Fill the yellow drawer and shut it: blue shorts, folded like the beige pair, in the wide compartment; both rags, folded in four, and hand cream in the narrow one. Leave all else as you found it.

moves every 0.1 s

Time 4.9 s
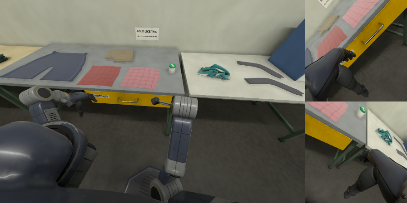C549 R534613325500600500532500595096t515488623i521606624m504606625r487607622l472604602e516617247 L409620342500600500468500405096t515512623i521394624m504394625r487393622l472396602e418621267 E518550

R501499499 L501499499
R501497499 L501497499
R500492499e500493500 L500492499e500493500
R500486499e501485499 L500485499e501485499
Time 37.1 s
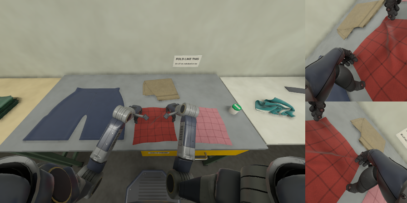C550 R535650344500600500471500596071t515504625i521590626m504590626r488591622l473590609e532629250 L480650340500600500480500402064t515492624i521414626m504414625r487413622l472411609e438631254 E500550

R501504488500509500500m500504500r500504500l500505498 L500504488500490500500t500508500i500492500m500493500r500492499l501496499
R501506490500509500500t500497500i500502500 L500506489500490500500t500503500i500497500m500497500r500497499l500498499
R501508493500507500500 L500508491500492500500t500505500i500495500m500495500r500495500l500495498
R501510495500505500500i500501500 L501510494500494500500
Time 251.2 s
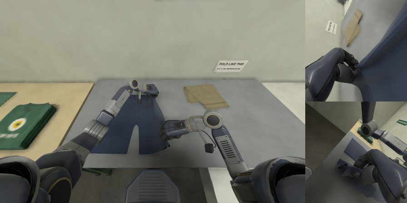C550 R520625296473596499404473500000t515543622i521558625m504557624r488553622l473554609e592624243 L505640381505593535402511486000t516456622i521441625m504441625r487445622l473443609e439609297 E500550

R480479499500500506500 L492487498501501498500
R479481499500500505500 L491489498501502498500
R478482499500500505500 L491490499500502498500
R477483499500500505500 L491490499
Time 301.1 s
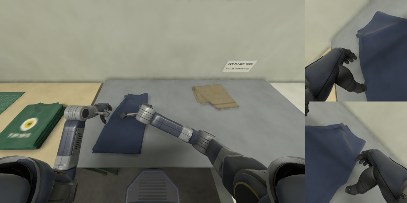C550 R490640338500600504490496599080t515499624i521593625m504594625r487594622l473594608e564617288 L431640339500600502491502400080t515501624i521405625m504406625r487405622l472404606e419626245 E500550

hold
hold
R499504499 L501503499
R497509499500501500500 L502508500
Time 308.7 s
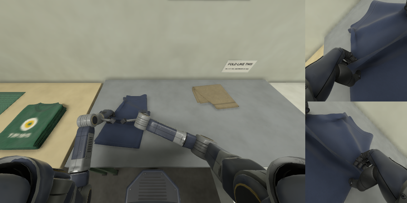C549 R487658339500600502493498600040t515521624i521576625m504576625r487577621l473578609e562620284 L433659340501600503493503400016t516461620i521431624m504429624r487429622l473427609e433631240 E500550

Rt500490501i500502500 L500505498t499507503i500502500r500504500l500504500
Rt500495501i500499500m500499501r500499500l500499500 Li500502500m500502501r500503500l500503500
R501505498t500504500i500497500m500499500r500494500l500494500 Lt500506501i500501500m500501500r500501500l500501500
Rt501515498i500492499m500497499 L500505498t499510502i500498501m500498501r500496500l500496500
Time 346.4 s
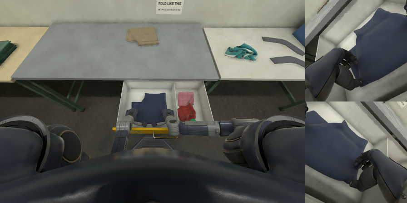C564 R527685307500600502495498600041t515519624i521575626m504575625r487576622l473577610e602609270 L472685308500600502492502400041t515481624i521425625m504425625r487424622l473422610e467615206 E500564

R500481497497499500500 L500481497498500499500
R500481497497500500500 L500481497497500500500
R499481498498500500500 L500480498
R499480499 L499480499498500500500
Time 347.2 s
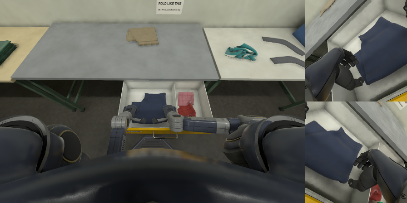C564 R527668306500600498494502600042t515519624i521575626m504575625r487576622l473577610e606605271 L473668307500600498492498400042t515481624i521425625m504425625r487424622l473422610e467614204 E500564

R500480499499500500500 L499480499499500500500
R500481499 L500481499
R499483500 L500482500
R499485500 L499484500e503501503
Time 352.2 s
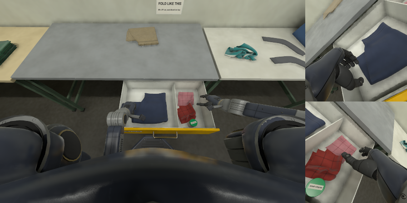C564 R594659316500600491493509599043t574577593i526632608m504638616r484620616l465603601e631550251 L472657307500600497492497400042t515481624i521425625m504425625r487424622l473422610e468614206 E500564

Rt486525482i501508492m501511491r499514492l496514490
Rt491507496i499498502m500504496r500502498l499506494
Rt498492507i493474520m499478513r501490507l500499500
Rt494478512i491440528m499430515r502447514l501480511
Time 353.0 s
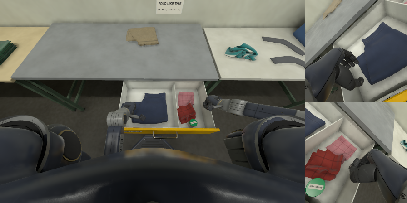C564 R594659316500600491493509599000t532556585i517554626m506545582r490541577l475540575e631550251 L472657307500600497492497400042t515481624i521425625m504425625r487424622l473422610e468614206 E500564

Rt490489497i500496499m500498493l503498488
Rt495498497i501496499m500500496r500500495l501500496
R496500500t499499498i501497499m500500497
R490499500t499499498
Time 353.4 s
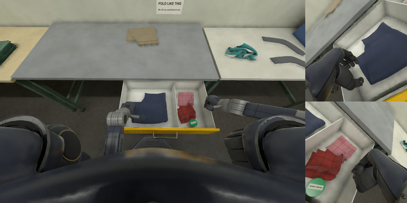C564 R594659316500600491493509599000t522545581i517549625m506544575r490540567l477538561e631550251 L472657307500600497492497400042t515481624i521425625m504425625r487424622l473422610e468614206 E500564

R482500500500501500500t499499499
R476502501500502500500
R474504502501502500500
R475505502501502499500
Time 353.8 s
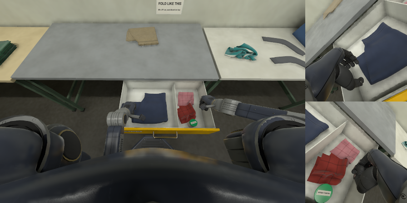C564 R585660317500600492495508600000t521544580i518548625m506544575r490540566l478538560e631558252 L472657307500600497492497400042t515481624i521425625m504425625r487424622l473422610e468614206 E500564

R476506501500503499500
R477507501500502500500
R478509501501502500500
R480509501501502500500e494524506
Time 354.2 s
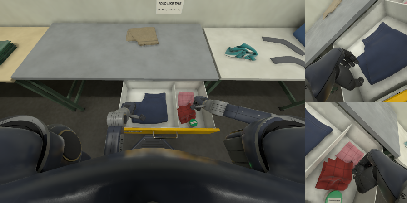C564 R575663318500600492498508600000t521544580i518548625m506544575r490540566l478538560e629570254 L473657307500600497492497400042t515481624i521425625m504425625r487424622l473422610e468614205 E500564

R482510501501502500500
R483510501500502500500
R484512501
R484513501
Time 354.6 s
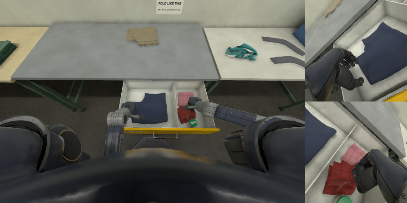C564 R568668319500600492501508600000t521544580i518548625m506544575r490540566l478538560e626579257 L473657307500600497492497400042t515481624i521425625m504425625r487424622l473422610e468614206 E500564

R485516501
R486519501
R488521501
R489522500e489520503
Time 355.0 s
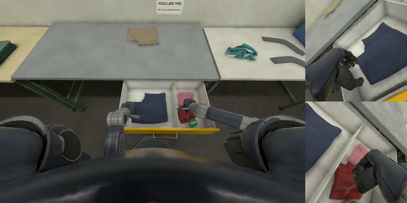C564 R563676320500600492501508600000t521544580i518548625m506544575r490540566l478538560e622588259 L473657307500600497492497400042t515481624i521425625m504425625r487424622l473422610e468614205 E500564

R491522500e489518503
R494522500e490516501
R496522500501500500500e491514499
R498522499
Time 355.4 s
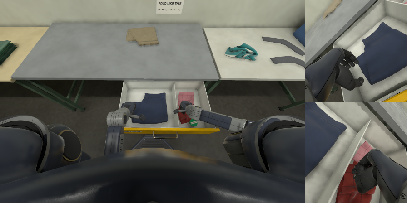C564 R560687320500600492501508600000t521544580i518548625m506544575r490540566l478538560e617595259 L473657307500600497492497400042t515481624i521425625m504425625r487424622l473422610e468614205 E500564

R499520499
R500519499
R499515499
R499511499
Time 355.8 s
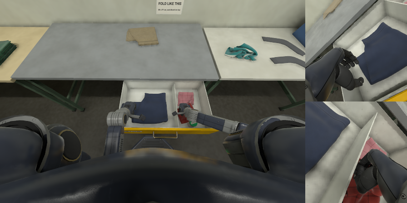C564 R560695320500600492501508600000t521544580i518548625m506544575r490540566l478538560e614600258 L473657307500600497492497400042t515481624i521425625m504425625r487424622l473422610e468614205 E500564

R500507499
hold
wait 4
R500499500
hold
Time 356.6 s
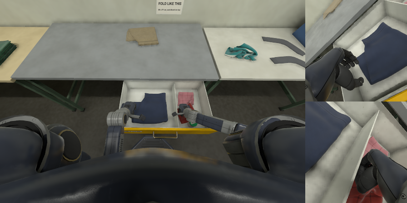C564 R560697320500600493501507600000t521544580i518548625m506544575r490540566l478538560e613601258 L473657307500600497492497400042t515481624i521425625m504425625r487424622l473422610e468614206 E500564

hold
hold
R500501498
R499503497
hold
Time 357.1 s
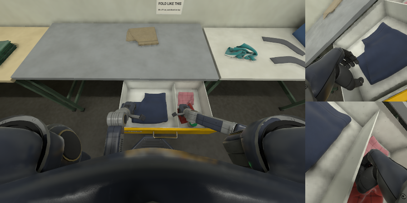C564 R560698320500600493501507600000t521544580i518548624m506544575r490540566l478538560e613602258 L473657307500600497492497400042t515481624i521425625m504425625r487424622l473422610e468614206 E500564

hold
Ri499500500
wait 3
Ri499501500
R500501500
R500501502
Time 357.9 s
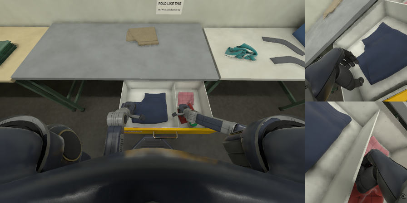C564 R560698320500600493501507600000t521544580i517547624m506544575r490540566l478538560e613602258 L473657307500600497492497400042t515481624i521425625m504425625r487424622l473422610e468614206 E500564

R500501504i499500500
R501500505
R501500505i500501500
R500500506i499503501
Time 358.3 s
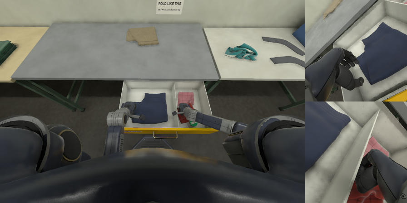C564 R560698322500600493501507600000t521544580i518544623m506544575r490540566l478538560e613602259 L473657307500600497492497400042t515481624i521425625m504425625r487424622l473422610e468614206 E500564

R500500506i499502501
R500500506i500501500
R501500505
R501500505
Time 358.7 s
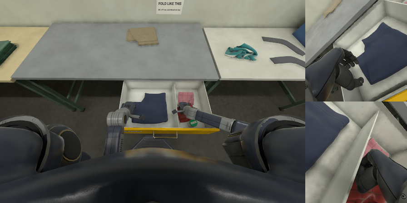C564 R561698325500600493501507600000t521544580i518544622m506544575r490540566l478538560e612602261 L473657307500600497492497400042t515481624i521425625m504425625r487424622l473422610e468614205 E500564

R500499506i500500501
R500499506i500498500
R500500505i500497499
Ri500500499
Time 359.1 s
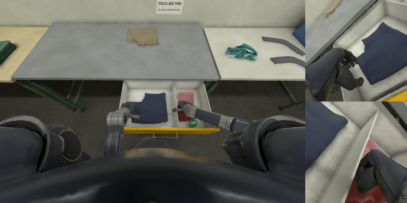C564 R561698328500600493501507600000t521544580i518542622m506544575r490540566l478538560e612601263 L473657307500600497492497400042t515481624i521425625m504425625r487424622l473422610e468614205 E500564

hold
Ri499504502
Ri499505503
hold
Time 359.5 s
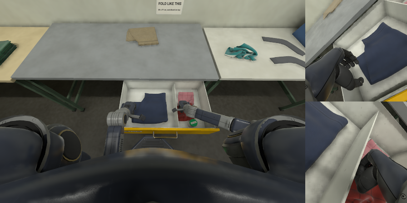C564 R561698328500600493501507600000t521544580i518545624m506544575r490540566l478538560e612601263 L473657307500600497492497400042t515481624i521425625m504425625r487424622l473422610e468614206 E500564

hold
R500500500i499504501
R500499500
R500496500
R499491499i499504501e504494503
R500486499i500503501e506492503
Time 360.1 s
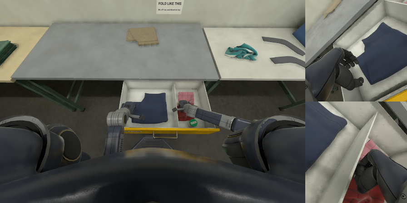C564 R561696328500600493501507600000t521544580i517546624m506544575r490540566l478538560e613600264 L473657307500600497492497400042t515481624i521425625m504425625r487424622l473422610e468614205 E500564

R500484499500501499500i500502501e506491502
R502484499
R504485500500500500500
R508486500
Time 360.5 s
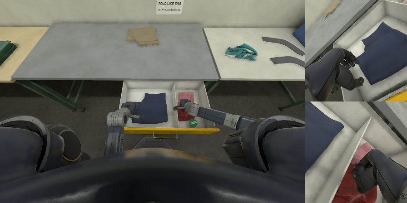C564 R562690328500600493502507600000t521544580i518548625m506544575r490540566l478538560e616596264 L473658307500600497492497400042t515481624i521425625m504425625r487424622l473422610e468614205 E500564

R510487500
R513488500
R516489500
R520490501
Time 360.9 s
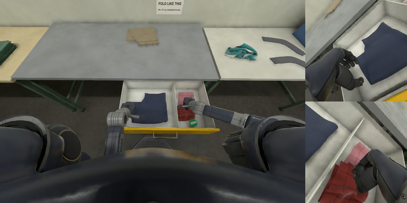C564 R568685328500600493501507600000t521544580i517548625m506544575r490540566l478538560e620590263 L473658307500600497492497400042t515481624i521425625m504425625r487424622l473422610e468614205 E500564

R521491501
R521492501e509483499
R520494500e508484499
R517497500e505488500
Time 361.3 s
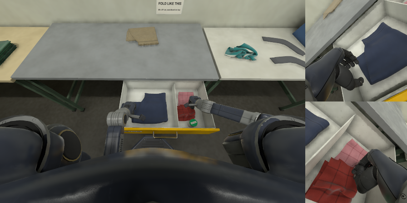C564 R577681329500600493501507600000t521544580i517548625m506544575r490540566l478538560e624583262 L472657307500600497492497400042t515481624i521425625m504425625r487424622l473422610e468614205 E500564

R512498500e503492499
R506498500e502496499
Re501499499
hold
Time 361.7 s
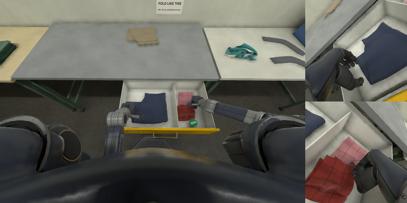C564 R581681329500600493502507600000t521544580i517548625m506544575r490540566l478538560e625581262 L472657307500600497492497400042t515481624i521425625m504425625r487424622l473422610e468614205 E500564

hold
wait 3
R498500499
hold
hold
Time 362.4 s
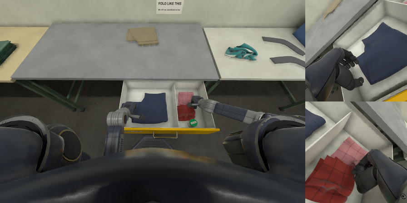C564 R581681329500600493501507600000t521544580i517548625m506544575r490540566l478538560e624581261 L473657307500600497492497400042t515481624i521425625m504425625r487424622l473422610e468614205 E500564

hold
R498501497500500499500
R496503494501500498500
R495506492501500496500
R495508491500500495500
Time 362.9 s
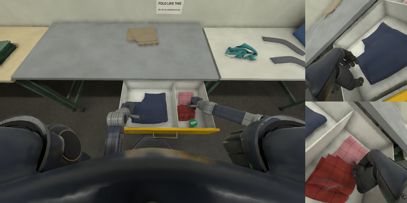C564 R580683327503600493502507600000t521544580i517548625m506544575r490540566l478538560e623584259 L472657307500600497492497400042t515481624i521425625m504425625r487424622l473422610e468614205 E500564

R495509491500499495500
R496510492500499495500
R497510493500500495500e494510500
R497510494500500495500
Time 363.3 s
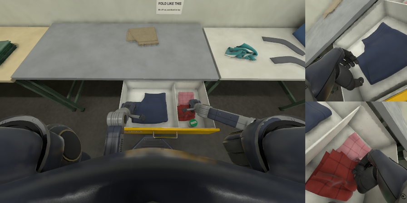C564 R578688324510599493501507600000t521544580i517548625m506544575r490540566l478538560e621589258 L473657307500600497492497400042t515481624i521425625m504425625r487424622l473422610e468614205 E500564

R498510495500500496500
R499510496500499496500
R501511497
R503512497
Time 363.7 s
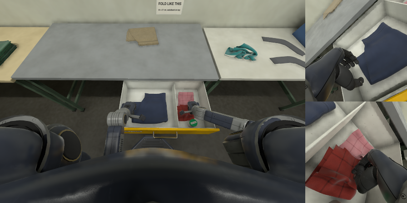C564 R578692323516598493501507600000t521544580i517548625m506544575r490540566l478538560e619594258 L473658307500600497492497400042t515481624i521425625m504425625r487424622l473422610e468614205 E500564

R504508498
R506504498
R507501498
R509500499
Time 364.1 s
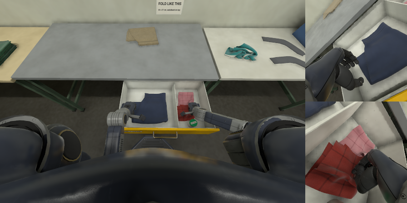C564 R581695322516598493501507600000t521544580i517548625m506544575r490540566l478538560e618594257 L473658307500600497492497400042t515481624i521425625m504425625r487424622l473422610e468614205 E500564

R510499499
R510499499
R512499499
R513500498
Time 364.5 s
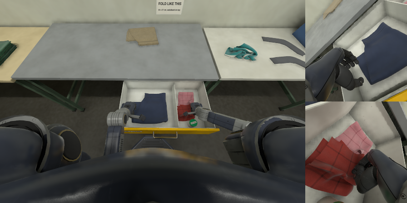C564 R586695322516599493501507600000t521544580i517548625m506544575r490540566l478538560e620592256 L473658307500600497492497400042t515481624i521425625m504425625r487424622l473422610e468614205 E500564

R513500498e502500489
R512499499e501501488
R510499500e501500493
R508499500e502497498
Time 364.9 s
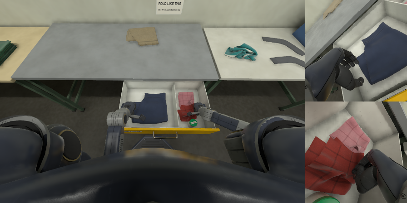C564 R591695322516599493501507600000t521544580i517548625m506544575r490540566l478538560e621592252 L472657307500600497492497400042t515481624i521425625m504425625r487424622l473422610e468614206 E500564

Re501498500
hold
hold
R499499499
R499498499
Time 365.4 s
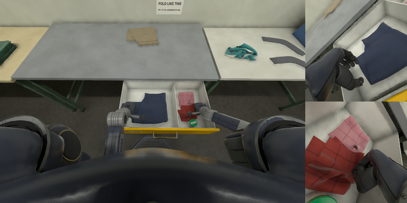C564 R593696322516599493501507600000t521544580i517548625m506544575r490540566l478538560e621591252 L472658307500600497492497400042t515481624i521425625m504425625r487424622l473422610e468614205 E500564

R499494499
R499490499
R499484499501501500500
R500480499
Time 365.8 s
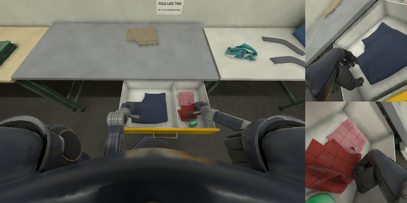C564 R593690321516599494502506600000t521544580i517548625m506544575r490540566l478538560e622589251 L472658307500600497492497400042t515481624i521425625m504425625r487424622l473422610e468614205 E500564

R499479499500501503500e509481503
R497480499499500505500
R493481498500500506500
R489482497500500506500
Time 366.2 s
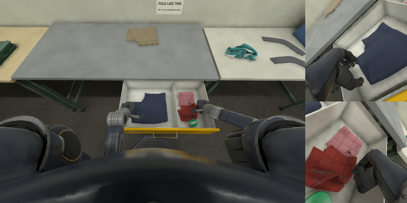C564 R590682321508599493502506600000t521544580i517548625m506544575r490540566l478538560e626581251 L472658307500600497492497400042t515481624i521425625m504425625r487424622l473422610e468614205 E500564

R488483496500501506500
R487485497500500506500
R489489497500500504500
R491493498500500503500
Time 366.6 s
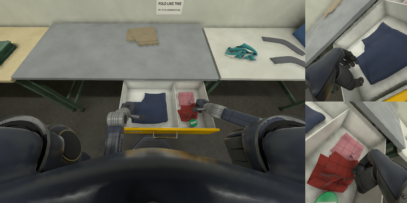C564 R586677320501600493502507600000t521544580i517548625m506544575r490540566l478538560e627577251 L472657307500600497492497400042t515481624i521425625m504425625r487424622l473422610e468614206 E500564

R495496498
hold
hold
hold
R494499500
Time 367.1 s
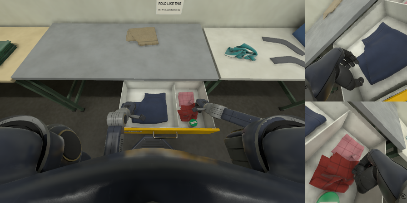C564 R585676320500600493502507600000t521544580i517548625m506544575r490540566l478538560e627577250 L472657307500600497492497400042t515481624i521425625m504425625r487424622l473422610e468614206 E500564

R487500500
R479501499
R475503499
R475505500e493517507
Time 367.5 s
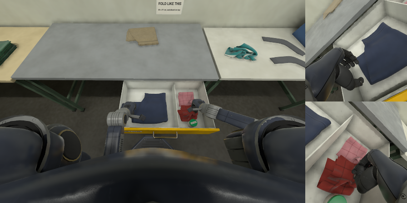C564 R577677320500600493502507600000t521544580i517548625m506544575r490540566l478538560e625582251 L472657307500600497492497400042t515481624i521425625m504425625r487424622l473422610e468614206 E500564

R477506500
R479508499
R480509499
R482510499
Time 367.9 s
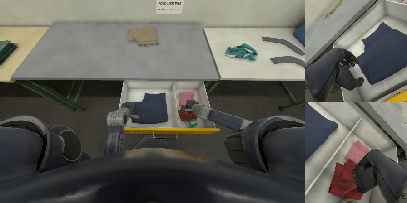C564 R568681320500600493501507600000t521544580i517548625m506544575r490540566l478538560e622590254 L473657307500600497492497400042t515481624i521425625m504425625r487424622l473422610e468614205 E500564

R485510499
R486511500
R487513500
R489516500
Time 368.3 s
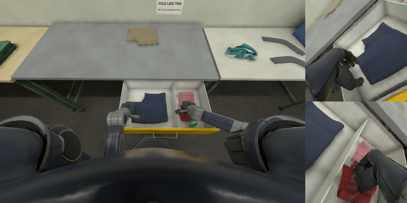C564 R562686320500600493502507600000t521544580i517548625m506544575r490540566l478538560e617597255 L473657307500600497492497400042t515481624i521425625m504425625r487424622l473422610e468614206 E500564

R492519500
R495519500
R498517500e493508503
R499513499
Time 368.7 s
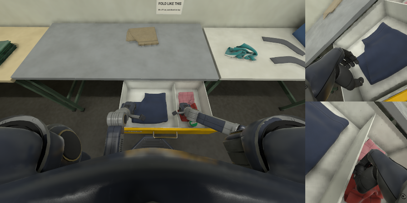C564 R560694321500600493501507600000t521544580i517548625m506544575r490540566l478538560e613602255 L473657307500600497492497400042t515481624i521425625m504425625r487424622l473422610e468614206 E500564

R500509499
R499504499
hold
hold
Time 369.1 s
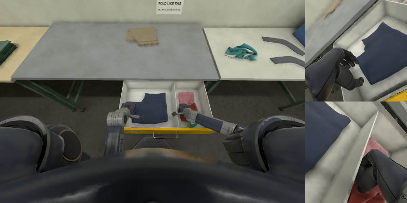C564 R560697321500600493502507600000t521544580i517548625m506544575r490540566l478538560e612603255 L473657307500600497492497400042t515481624i521425625m504425625r487424622l473422610e468614206 E500564

hold
R501503502
R501506504
R500504503
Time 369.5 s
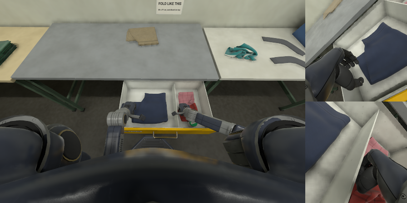C564 R560698322500600493502507600000t521544580i518547624m506544575r490540566l478538560e612604256 L473657307500600497492497400042t515481624i521425625m504425625r487424622l473422610e468614206 E500564

hold
hold
Ri499503501
hold
Ri499504501
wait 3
R500500502
R501500504i499505502
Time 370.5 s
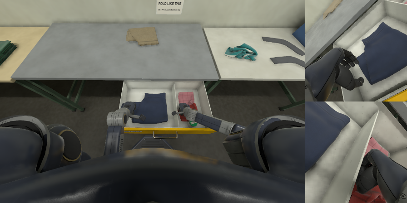C564 R560698323500600493502507600000t521544580i518546624m506544575r490540566l478538560e611604257 L473657307500600497492497400042t515481624i521425625m504425625r487424622l473422610e468614206 E500564

R501500505
R501500505i499506502
R502500506
R502501506
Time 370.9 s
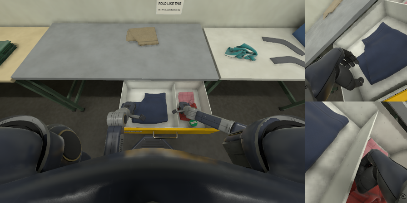C564 R561698325500600493501507600000t521544580i517548625m506544575r490540566l478538560e611603258 L473657307500600497492497400042t515481624i521425625m504425625r487424622l473422610e468614206 E500564

R503501505
R503501504i499505501
R504501505
R504501505
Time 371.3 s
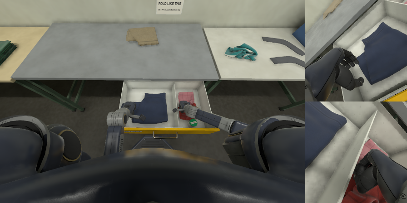C564 R562698328500600493502507600000t521544580i517547624m506544575r490540566l478538560e611603260 L473657307500600497492497400042t515481624i521425625m504425625r487424622l473422610e468614206 E500564

R504500504i499506502
R503500504
hold
hold
